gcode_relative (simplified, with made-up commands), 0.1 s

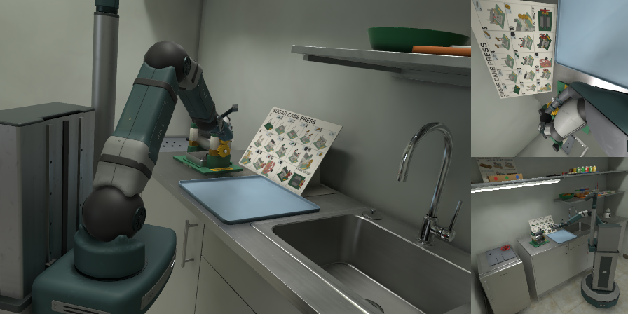R 136 736 1142, -12 94 31, 31 33 -89, 9, tips 14 30 124, 15 64 125, 7 45 62. Base. Camera 367 -656 1371, -13 96 -25, 98 16 12

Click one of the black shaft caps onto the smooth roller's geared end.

G91 G1 X0.2 Y-0.1 Z-22.8 A0.0 B0.0 C0.0 S0.0
